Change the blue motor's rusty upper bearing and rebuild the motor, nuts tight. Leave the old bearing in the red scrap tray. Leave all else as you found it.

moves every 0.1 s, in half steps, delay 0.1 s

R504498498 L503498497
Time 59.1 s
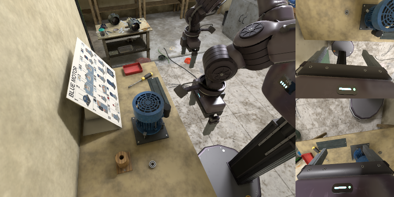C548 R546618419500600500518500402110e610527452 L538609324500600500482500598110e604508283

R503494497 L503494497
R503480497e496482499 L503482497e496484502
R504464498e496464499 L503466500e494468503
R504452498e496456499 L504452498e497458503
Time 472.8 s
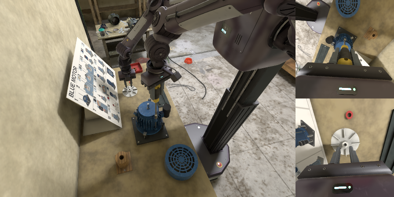C548 R459692449500600500597500524026e510572475 L505619358501600499421500439032e552510313

L500504497500622503500e496506502
L499504499501622501500e494510497
L499504499500620500500e494508500
L500504500501620501500
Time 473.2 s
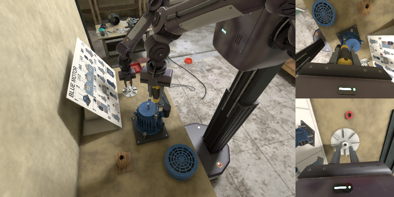C548 R459692449500600500597500524026e510572475 L504619358500600499406500535032e552510312

L500504500501612501500
L501504501501570501500
L503504500499526501500
hold
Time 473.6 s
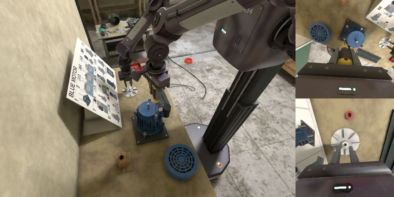C548 R459692449500600500597500524026e510572475 L503619358500600500445500584032e553508315

hold
L503500497
L503496497501494501500
L504492498500454500500
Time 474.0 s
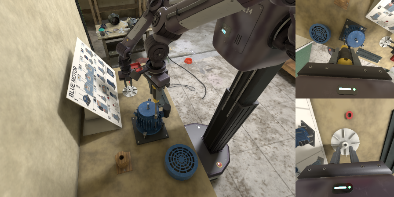C548 R459692449500600500597500524026e510572475 L503619358500600500446500584032e553508315

L507490498500412500500
L506494497499396501500
L506498497500392500500
L507498498500390500500e490524488
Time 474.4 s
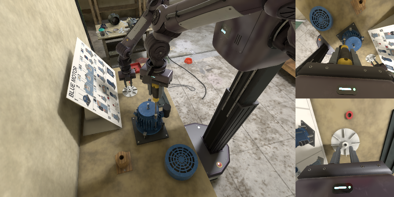C548 R459692449500600500597500524026e510572475 L504618358499600499406500535032e552511312

L507498498500390500500
L507498498500392500500
L507500498500392500500
L507500501500392500500
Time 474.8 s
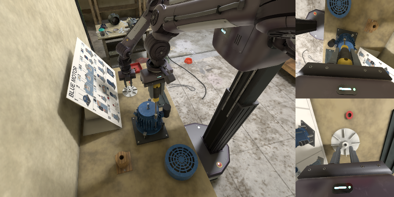C548 R459692449500600500597500524026e510572475 L504617358501600499411500454032e551516308

L506498503500390500500e490522493
L504498501499390501500
L504498501499392501500
L504500501500392500500e493520496
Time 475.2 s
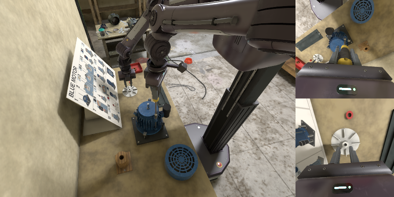C548 R459692449500600500597500524026e510572475 L505618359501600499474499403032e549521305

L503498503500390500500e497504503
L503498500500390500500
L501498501500392500500e496504502
L501498501500392500500e497496506
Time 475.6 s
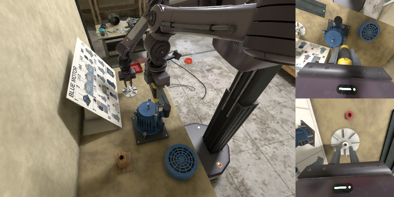C548 R459692449500600500597500524026e510572475 L505618359501600500554499416032e548524304

L500498500499390501500e497502503
L501500499500390500500e497502503
L501498499500392500500
L499496499500392500500e496506502
